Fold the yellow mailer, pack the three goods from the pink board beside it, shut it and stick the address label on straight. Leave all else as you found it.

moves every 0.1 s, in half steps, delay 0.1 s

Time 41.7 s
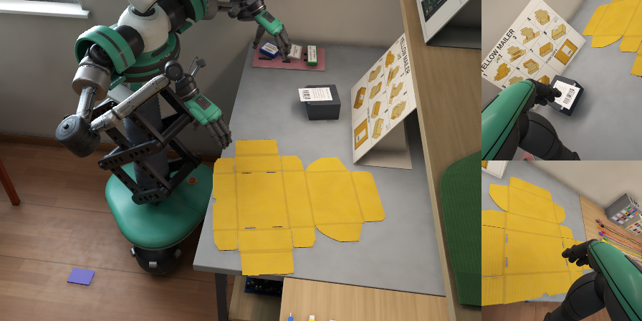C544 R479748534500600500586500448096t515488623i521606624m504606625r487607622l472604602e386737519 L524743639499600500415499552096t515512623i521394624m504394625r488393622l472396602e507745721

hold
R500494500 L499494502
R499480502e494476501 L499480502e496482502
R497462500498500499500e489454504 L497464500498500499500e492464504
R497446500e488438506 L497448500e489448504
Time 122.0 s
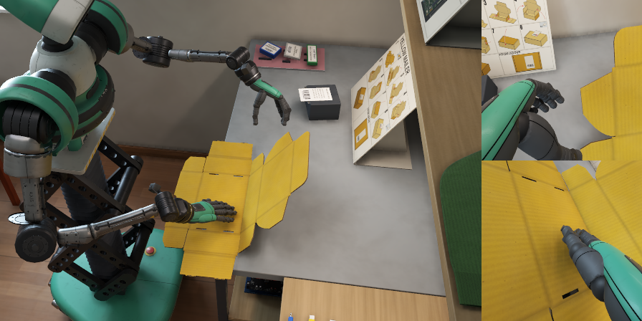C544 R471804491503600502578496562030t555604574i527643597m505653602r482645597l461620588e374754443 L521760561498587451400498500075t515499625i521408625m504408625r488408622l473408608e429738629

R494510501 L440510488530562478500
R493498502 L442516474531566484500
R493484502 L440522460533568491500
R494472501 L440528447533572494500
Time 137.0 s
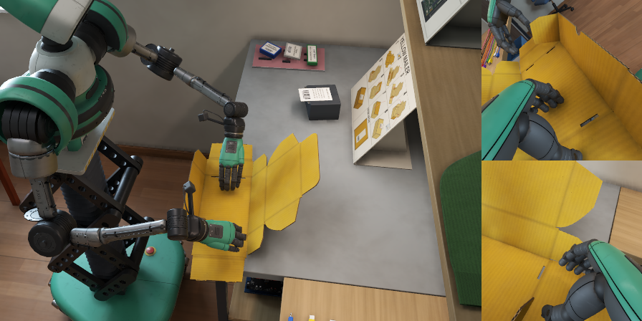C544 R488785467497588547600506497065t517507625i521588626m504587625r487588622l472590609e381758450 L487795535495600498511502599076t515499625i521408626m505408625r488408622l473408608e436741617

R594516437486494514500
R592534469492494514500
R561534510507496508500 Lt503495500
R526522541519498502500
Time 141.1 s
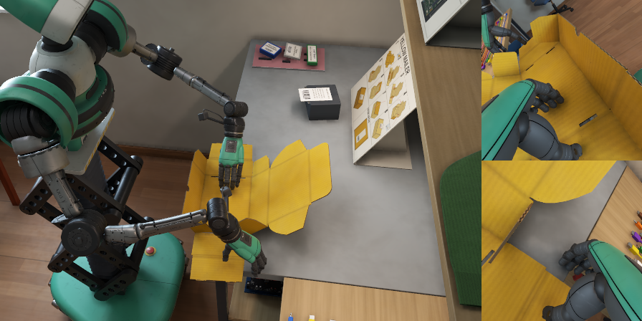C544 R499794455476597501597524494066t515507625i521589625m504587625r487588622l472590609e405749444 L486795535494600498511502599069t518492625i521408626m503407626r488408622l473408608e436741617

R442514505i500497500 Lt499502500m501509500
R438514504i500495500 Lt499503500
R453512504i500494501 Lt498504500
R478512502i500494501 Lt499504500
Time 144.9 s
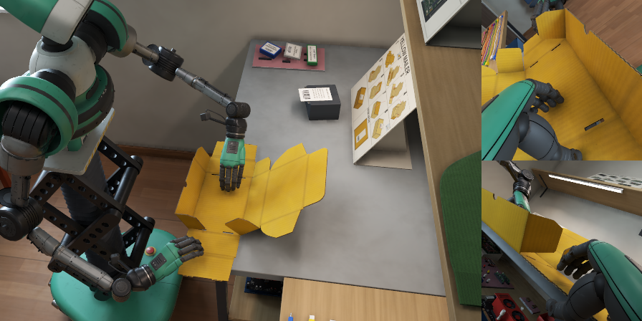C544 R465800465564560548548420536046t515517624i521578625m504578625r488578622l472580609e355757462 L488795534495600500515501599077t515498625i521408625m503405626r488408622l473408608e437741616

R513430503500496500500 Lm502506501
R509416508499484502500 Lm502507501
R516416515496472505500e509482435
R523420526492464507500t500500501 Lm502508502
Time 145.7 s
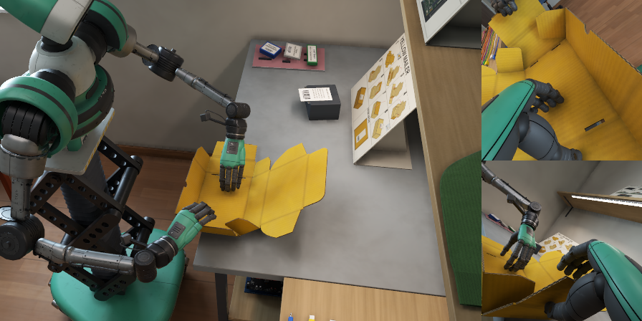C544 R472772474542567561538426555049t515513625i521578625m504578625r488578622l472580609e363753444 L488795534495600500514501599077t515498625i521408625m504406625r488408622l473408608e437741616

R523452564493476505500t500505500 Lm502510502
R522462572495480503500
R521472576496482502500t500504499 L494524511m502511502
R523492577
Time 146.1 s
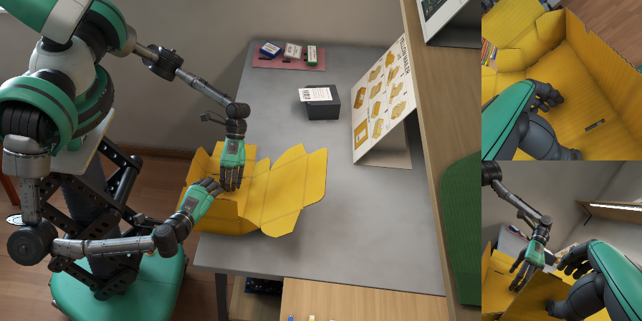C544 R476763487530571564531429564047t515516625i521578625m504578625r488578622l472580609e374752439 L488795534495600500514501599076t515498625i521408625m504406625r488408622l473408608e437741615

R524510576500496500500
R521526573 Lm501511502
R519534569 Lm501512502
R514542565
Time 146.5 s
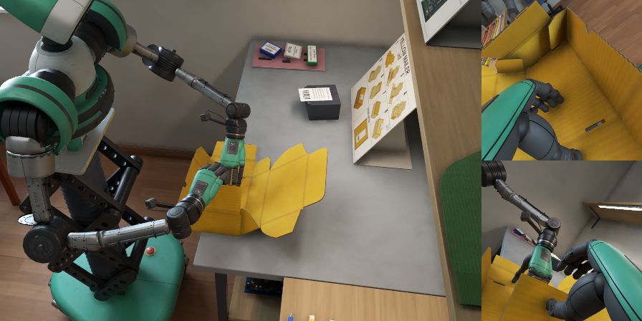C544 R480765502528571565528430565045t515517624i521578625m504578625r488578622l472580609e381754443 L488795534495600500514501599076t515498625i521408625m504406625r488408622l473408608e437741615

R512546561t500501500
R510556552
R509564540t501499501 Lm502512501
R505572522t501498501 Lm502513501
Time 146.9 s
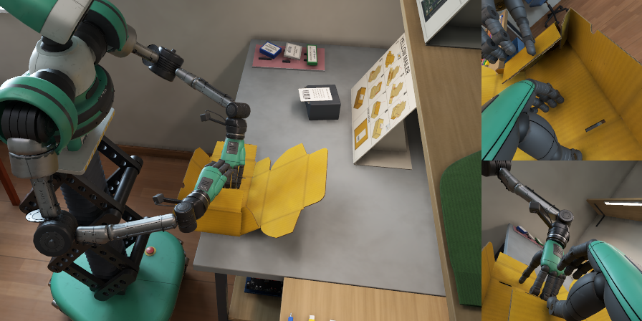C544 R482774513528571565528429565043t515520624i521578625m504578625r488578622l472580609e383757450 L488795534495600500514501599076t515498625i521408626m504407625r488408622l473408608e437741615

R502562507t501497501
R500504487t500496500
R498440470t500495500e493488464
R494406447 Lm501514501
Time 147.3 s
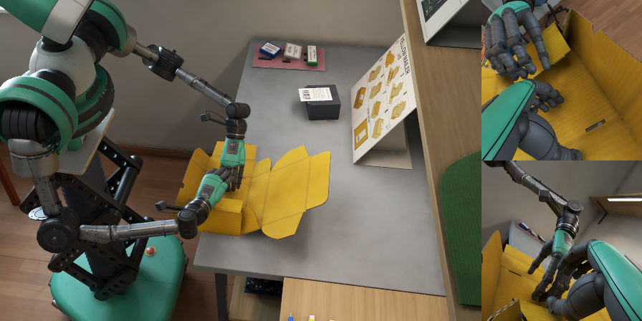C544 R482780513528571565528429565043t516519624i521578625m504578625r488578622l472580609e384759454 L488795534495600500514501599076t515498625i521408625m504407625r488408622l473408608e437741615

R491408431t500495500
R490410426497498503500
R493414433491496505500
R497426449478492508500t499498500
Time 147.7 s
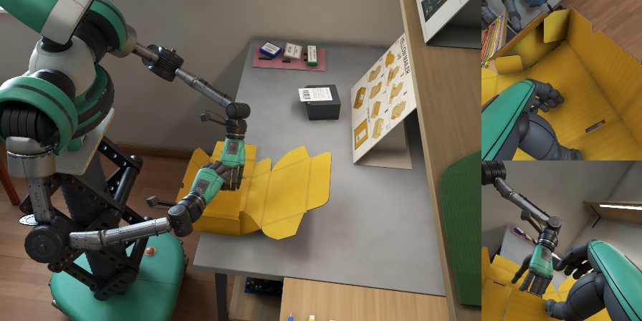C544 R480762500527572564529431566048t515515624i521578625m504578625r488578622l472580609e381754443 L488795534495600500514501599076t515498625i521408626m504407625r488408622l473408608e437741615

R500446472467486512500
R507472495455480515500t500502500 Lm502514501
R511496512443478516500
R516510515437478518500
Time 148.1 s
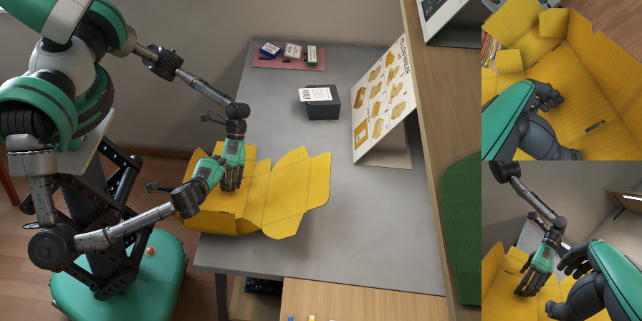C544 R479754494514588545525453584048t515515624i521578625m504578625r488578622l472580609e390746431 L488795534495600500514501599076t515498625i521408626m504407625r488408622l473408608e437741615

R515520517435480517500
R514554527438484514500 Lm502515501
R513594538443488511500
R508622537461494507500
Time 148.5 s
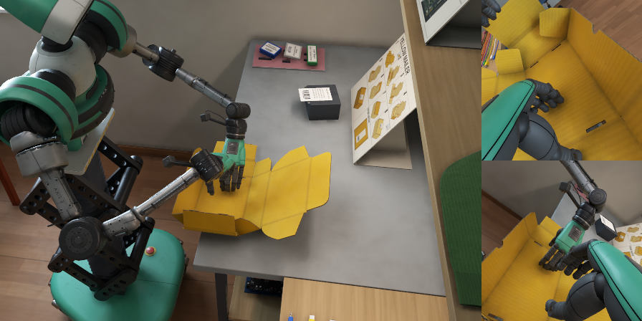C544 R481762497500600503516497599047t515516624i521578625m504578625r488578622l472580609e409737431 L488795534495600500514501599075t515498625i521408626m504408625r488408622l473408608e437741615

R506628525480498502500
R501622511 Lm501514500
R502606504500500497500
R500580503
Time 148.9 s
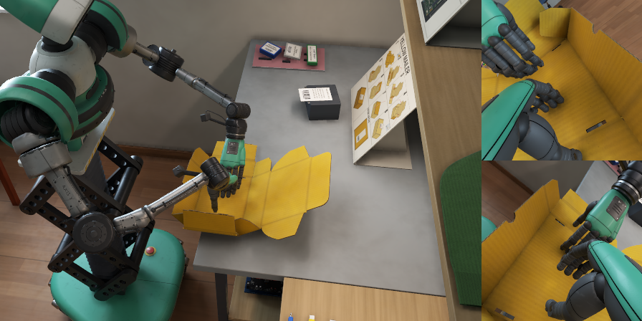C544 R482787501497599490514511598047t515516624i521578625m504578625r488578622l472580609e413741438 L488795534495600500515501599075t515498625i521408625m505409625r488408622l473408608e437741615

R500554503
R500534503
R503522500
R501522498m499501501 Lm500511502
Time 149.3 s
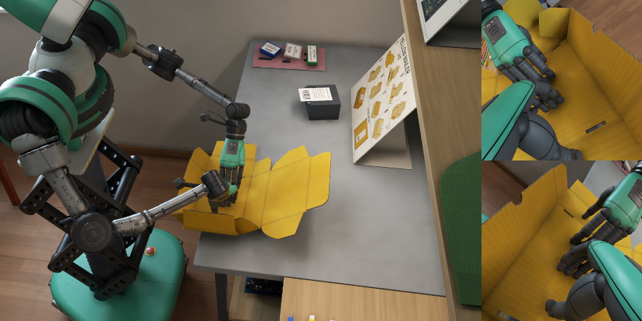C544 R482795502499600491514509599045t515516624i521575625m504576625r488578622l472580609e411744440 L487795534495600500515500599074t515498625i521408625m505411624r488408622l473408608e437741615

R501522496 Lm500509502
Ri499504501m499503501
Ri500505502 Lm501507502
Ri500506502m499505501 Lm501506502
L499514517t500496500i500504500m500503501r500504500l500503501
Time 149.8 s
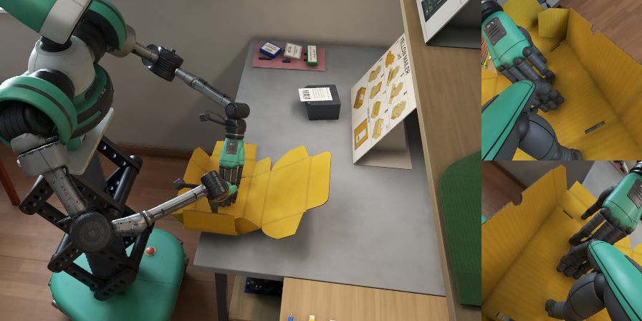C544 R482796502499600492514508599044t515516624i521574625m504575625r488578622l472580609e411744440 L487795534495600500515500599073t515498625i521408626m504412625r488408622l473408608e437741615

Ri499507502m500504502 L502494527m500501501
Ri499508502m500504502 L503476538505492507500i500504500m500502500
Ri499509501 L504460547495476506500t500498500i500501500
Ri499510501 L499456556485454509500t501490500i500505500m500503499
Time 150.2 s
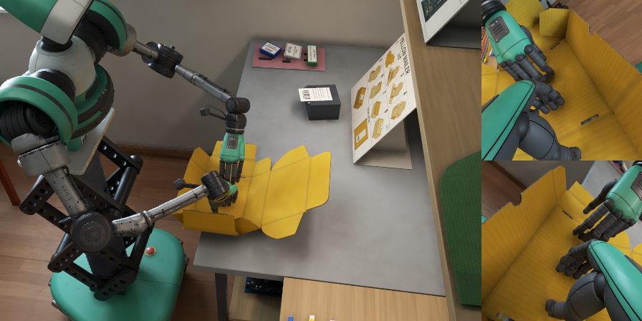C544 R482795502499600493514508599044t515516624i522574625m504576625r488578622l472580609e411744440 L487792539493600502511499599067t515495625i521412625m504413626r488412622l473412610e437740618

L495460567477432510500t500499500i500501500m500500499e424474595
Ri498511501m500504501 L489464571472420513500m500499500
Ri498511501m500504501 L482472570470416515500
Ri498512501 L474488561473416514500
